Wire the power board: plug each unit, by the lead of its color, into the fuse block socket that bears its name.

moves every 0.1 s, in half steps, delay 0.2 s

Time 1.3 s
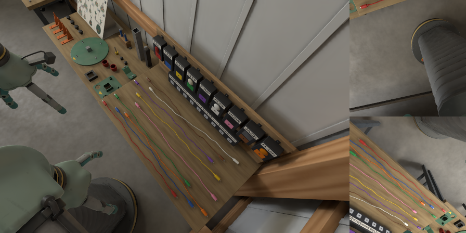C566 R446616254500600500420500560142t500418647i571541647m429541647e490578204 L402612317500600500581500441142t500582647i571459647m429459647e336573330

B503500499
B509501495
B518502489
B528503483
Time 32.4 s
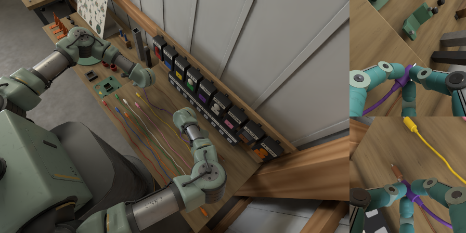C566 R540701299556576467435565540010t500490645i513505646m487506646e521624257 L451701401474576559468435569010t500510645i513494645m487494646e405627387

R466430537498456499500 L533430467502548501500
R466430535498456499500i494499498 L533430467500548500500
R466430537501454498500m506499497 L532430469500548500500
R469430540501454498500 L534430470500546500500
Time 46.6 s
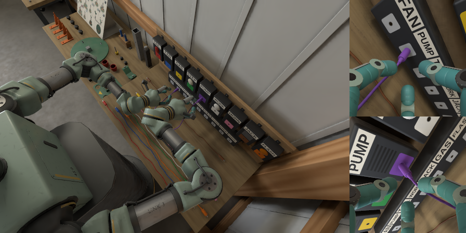C566 R516674342565556552457583465030t500477647i520511646m481511646e520636255 L488700375568546557535411530030t500523646i520488647m480489647e395654385

R511508434495536513500 L450482508487462506500
R525520435499542510500 L457496519489454502500
R532524435499544508500 L458502523489452502500
R534524436500546506500 L459502526489450502500
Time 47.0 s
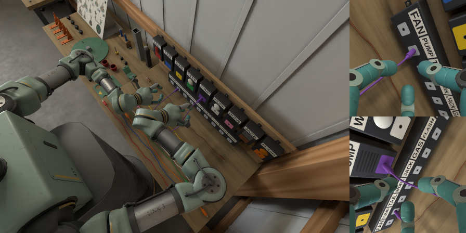C566 R515674330566564540444577470030t500477647i520511646m481511646e522633254 L478694374555555563534417544030t500523646i520488647m480489647e395656384

R534524436500546506500 L458502528489450500500
R534526440500546506500 L462504529491450501500
R535528443500546506500t500503500i497499500m502499500 L467506533491450501500t500497500i497502500m503501500
R538532446500546506500t500508497i491495496m509495496 L473508535490452503500t500493498i491506496m510506496e519514481
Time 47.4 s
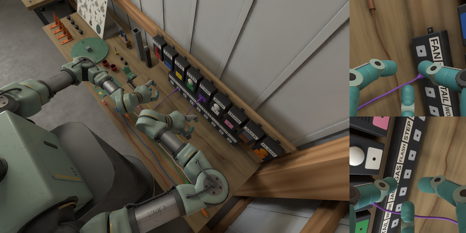C566 R521678319572566522435575485030t500477647i520511646m481511646e522630252 L471696379535560572519420557030t500523646i520488647m480489647e396663380

R541534451500546506500t500502500i498499500m502499500 L480510538489452502500t500498500i498501500m502501500e529482497
R544538454500544506500t500509497i489494495m511494495 L486510540489452500500t500492496i489507494m512507494e536452511
R545540459500544506500t500497502i503502502m497502502 L491512543489450500500t500502501i503498501m497498501e543434515
R546544461500544506500t500497501i503502502 L495512545489450500500i503498502e547432512
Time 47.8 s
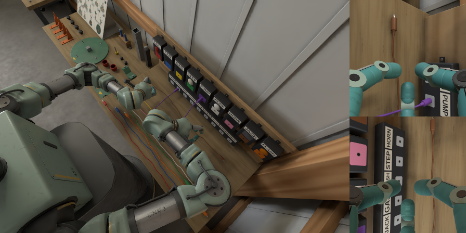C566 R528684310572569502431572504019t500482645i515509645m485509645e523629251 L466698385513565575503424565019t500519646i515492645m485492645e399663379

R546544466500546506500m494503503 L496512547489450502500e546434508
R547548468502544507500 L498514546489452500500e544446501
R550548473502544507500 L500516542489456500500e543460494
R550550473502544507500 L504520536491460501500m499500501
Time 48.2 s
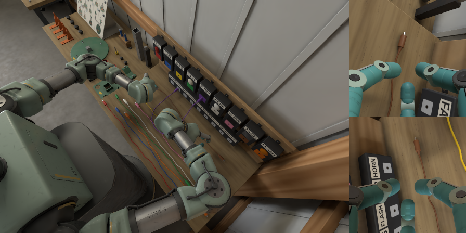C566 R536692303568572484431570522023t500480646i517510646m483510646e523632250 L464701393491570571484428568023t500520646i517490647m484490646e407651381

R551548476500542506500 L506524532491464501500
R547548483500538506500 L507528528492466499500
R546548489501534504500 L507530528492466499500
R544550497501532504500 L508532526494466500500
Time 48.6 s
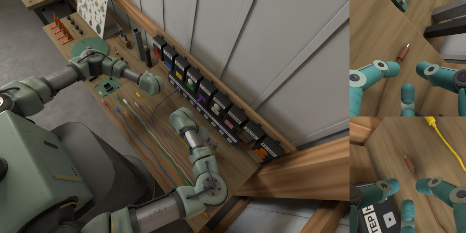C566 R545701299558574468436567539024t500480646i517510647m483510646e522637251 L465705400475573563468432566024t500520646i517490647m482490647e413649378

R544550501501530504500 L508532526494468500500
R539546503501526503500 L506528524494472500500
R531536503501522503500 L504522518494478500500
R516520502 L500512511497486501500
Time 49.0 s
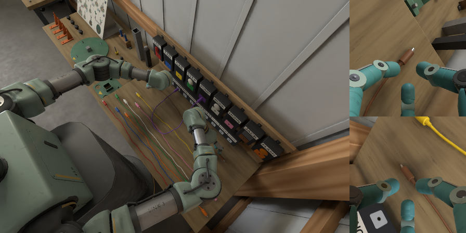C566 R552710298549576457443565550024t500480646i517510647m483510646e518644257 L466711404463576554456435561024t500520646i517490647m482490647e419652372

R507506498
hold
L495496496501500498500
hold
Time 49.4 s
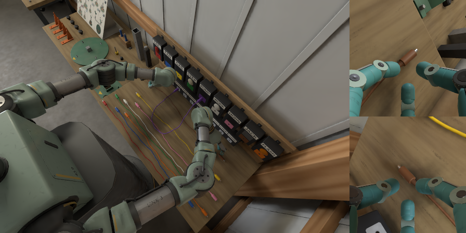C566 R556714299545577454446564555024t500480646i517510647m483510646e516646260 L467714407458576549451435559024t500520646i517490647m482490647e423652370

L497496497
hold
hold
R496498499
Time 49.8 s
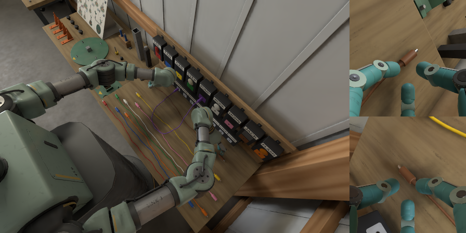C566 R556714298545577454446564555024t500480646i517510647m483510646e516646259 L467714407459577550451436559024t500520646i517490647m482490647e422652370

R496496501 L495494496
hold
hold
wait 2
R509510486500506500500 L485510507500502500500
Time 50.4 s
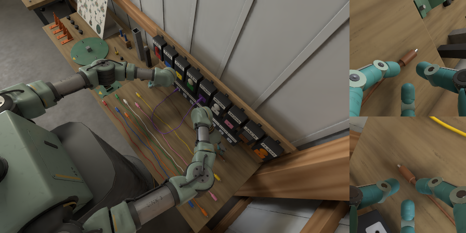C566 R556714299545577454446564555024t500480646i517510647m483510646e516646260 L467713406459577550451436559024t500520646i517490647m482490647e422652370

R520524475500510500500 L474524518500504500500
R524534468500512500500 L467534527500506500500
R523532472501510498500 L472532526
R514528478 L479528518
R510524484 L485522512
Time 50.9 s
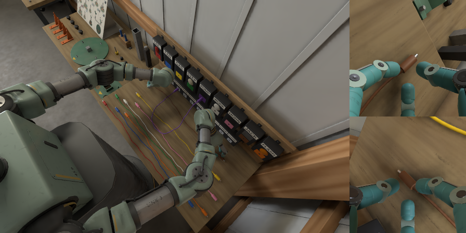C566 R559718295542577452449564557024t500480646i517510647m483510646e515649260 L464718410460576550452436560024t500520646i517490647m482490647e418655372

R504514489500500500500 L490514505
R501512492i501502501m499502501
Ri502504502 Li502497501m499497501
Rt500504501i498501502m503501502 Lt500496500i497500501m504499501
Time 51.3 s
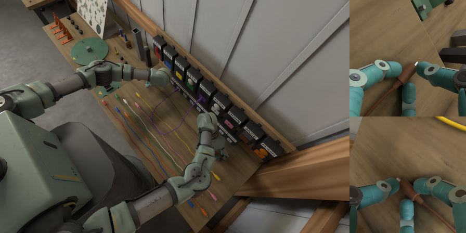C566 R561721293542576451451564558021t500480646i515507645m484507645e514651260 L462721412461576551453436560021t500520646i516493646m483493646e418656371

Rt500504501
Rt500505500i497501502m503501502 Lt500495500m503499501
Rt500506499i501504501m499504501 Lt500495500i501496501m499496501
Rt500503499i498503500m502503500
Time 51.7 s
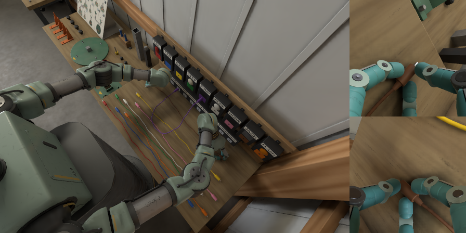C566 R561721294542576451450564558015t500483647i514504646m487504646e514651260 L462721412461576551453436560015t500517646i513495645m486495646e418656371

Rt500504498i495501499m505501499 Lt500499499i498498500m503498500
Ri495501499 Lt500498498i495500499m505500499
Rm505501499
hold
hold
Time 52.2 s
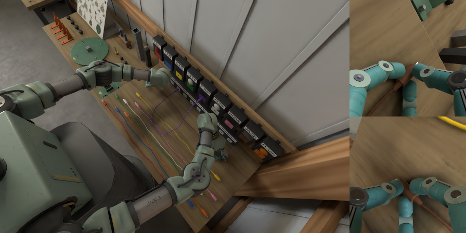C566 R561722293542576451450565558012t500485646i513504645m487504645e514651260 L462721412461576551453435560012t500514646i513496645m487496645e418656371

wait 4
R495496496 L497492497
R494478498 L498474495
R494460500 L501458492m505499499
R493448502t500501500i494500498m506500498 L501446492
R491454501t500501499i496500498m504499498 L501454492
R491470501 L498470493
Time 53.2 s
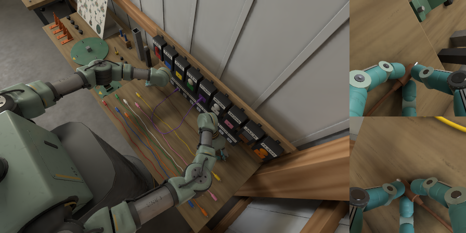C566 R561719294542576451450565558011t500488645i513505646m487505646e516648258 L462718412460577551453436560012t500513645i513495646m487494646e417654373

hold
L497494497
hold
hold
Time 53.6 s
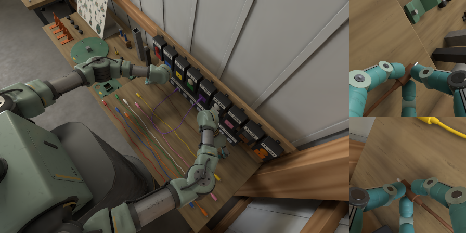C566 R560714294542576451450564558011t500488645i513506646m487505646e517646258 L462713411461577551453436560012t500513645i513495646m487494646e417652374

hold
hold
hold
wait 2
R478470486t500502500i494498498m506499498 L480472480t500498499i494501497m506502497
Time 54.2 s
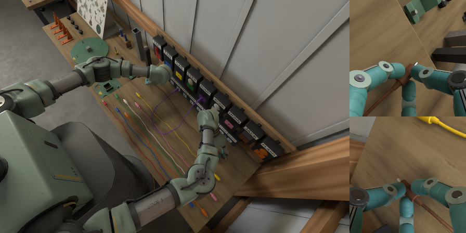C566 R560714294542576451450564558011t500488645i513506646m487505646e517646258 L462713411460577551453436560012t500513645i513495646m487494646e416652374

R457446472m506498497 L461446461e466468537
R430430452i493498497 L437432439m507502497e450436557
R412436437 L417438424e451410559
R399452421 L399454413e451406553
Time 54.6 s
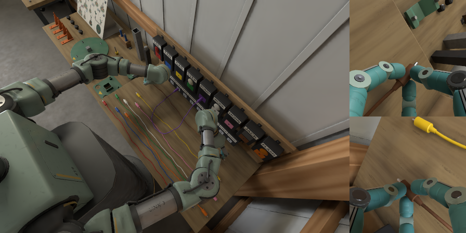C566 R555708291542577451450564558010t500489645i513505646m487505646e520642252 L458707406461577551453436560010t500512644i512495645m487495646e411648380

R390468414t500501499m507499497 L389468407
R388478409 L385478406
R386482408 L383482405
R386482408e510460465 L383482405
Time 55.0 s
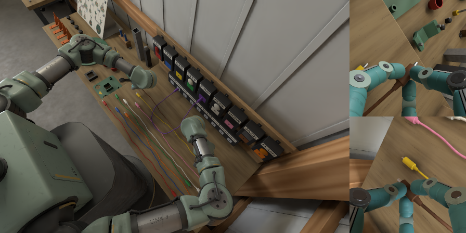C566 R541702279543577452450564558010t500490645i513505646m487505646e525633243 L444702394462577552453436560010t500512644i513495645m487495646e405636386

R388482409e508464471 L387480406
R398478417499498502500e505468480 L405476415499502502500
R416472432499494502500e503468491 L433470427499508502500e504478499
R458462464497484501500e503468492 L486460450499518502500e527468490
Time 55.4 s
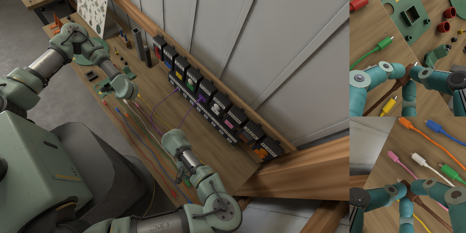C566 R520699263543577452450564558009t500490644i513505646m487505646e527624236 L423698376462577552453436560010t500512644i513495645m487495646e400624390

R501450498498474499500 L535450474499526502500e538466482
R546438531498464499500 L580440495499534502500e543454481
R571430551498458499500 L606434506500540500500e545452476
R585426560498454499500e502480465 L619430513500544500500e540460476
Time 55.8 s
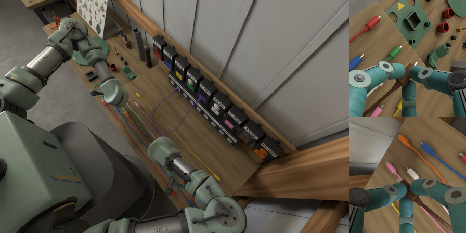C566 R518691260549577458443564551009t500490644i513505646m487505646e527618234 L426691371468576556462436566010t500512644i513495645m487495646e405618388

R588424563501452498500e503486463 L621430513502544501500e535464479
R586424563501450498500e502502458 L620430509502546501500e533476480
R581426559501450498500i493499497 L619430504503546499500e530484481
R576432555499450497500 L620434496501546498500e533502480
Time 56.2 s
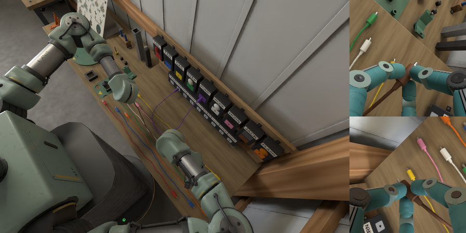C566 R533679272558577472431564534009t500490644i513505646m487505646e528615227 L447680373483576562480435574010t500512644i513495645m487495646e411611384

R574436550501450496500 L620438490501546498500e536502477
R569440544501450496500 L619440481501548498500e539506474
R562444539501450496500m507500497 L618444472503548499500e542518472
R558446533499450497500 L617446463503550499500e544538471
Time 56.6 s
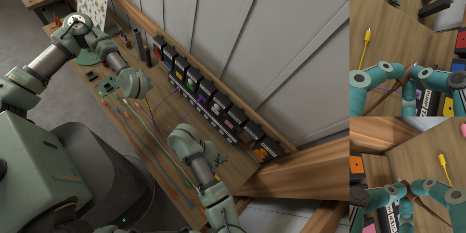C566 R546669281564576490425565513009t500490644i513505646m487505646e528621220 L468669372500576565500435576010t500512644i513495645m487495646e417609380

R554448532499450497500 L617448457503550499500
R551448531499450496500m507499497 L619450453501550498500
R549452530499450496500 L618452449501550498500
R549452528499450496500 L617452446501550498500
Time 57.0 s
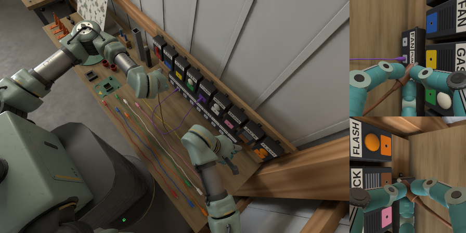C566 R556661288565576508425565491010t500490644i513506646m487505646e527628214 L489661366519575563521434572010t500512644i513495645m487495646e425615375

R549452528501450498500 L617452446503550499500
R549454528501450498500 L616452450503550499500
R549458530501452498500 L612456455503548499500
R548470532501458498500 L599470472501544496500
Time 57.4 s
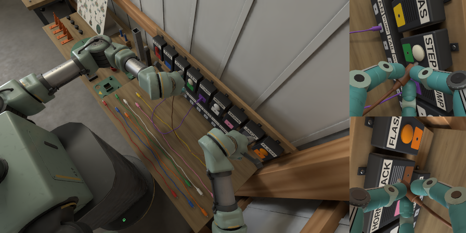C566 R565654293560575526431566471010t500490644i513506646m487505646e527629210 L511653357535575555541434563010t500512644i513495645m487495646e434622366

R549486536501464496500 L583486494501538496500
R546504538499472497500 L564504517501530496500m507501497
R540514536499478497500 L549514528501524498500
R529518527501486498500 L530520528501516498500
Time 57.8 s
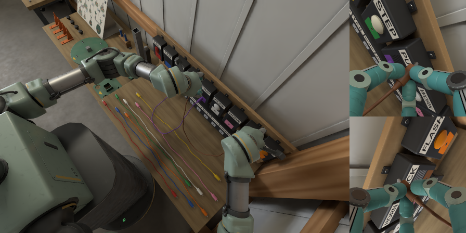C566 R574651299554575539439566457010t500490644i513506646m487505646e527631212 L527650354547575546554434552010t500512644i513495645m487495646e439627360

R515520516501492498500 L517520517
R504522506501496498500 L504524506501504498500
R497522501 L498524499
R496514499
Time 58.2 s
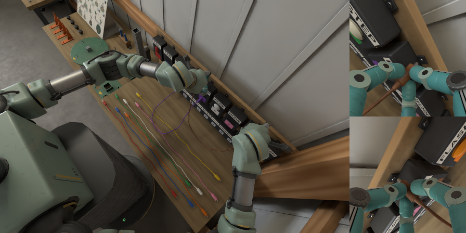C566 R578654303551575542442567453010t500490644i513506646m487505646e527633214 L531654358551575543557433548010t500511644i513495645m487494646e439629360

L496506501
R496500501
hold
hold
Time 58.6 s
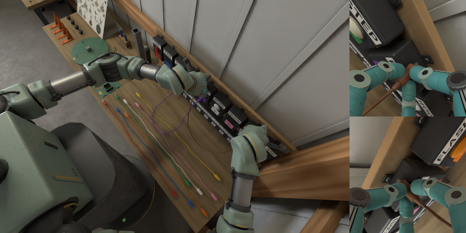C566 R578657303552574543443567453009t500490644i513505646m487505646e527635214 L532657358551574543557433548010t500511644i513495645m487494646e439631360

L496498501
hold
L496500505
hold
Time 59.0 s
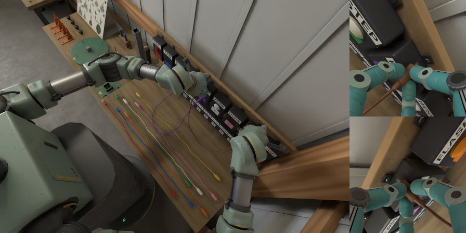C566 R578657303552574543443567453010t500490644i513505646m487505646e527635214 L532657358551574543557433548010t500511644i513495645m487494646e439631360

Ri492500497
hold
Rt500500501 Li494501498
hold
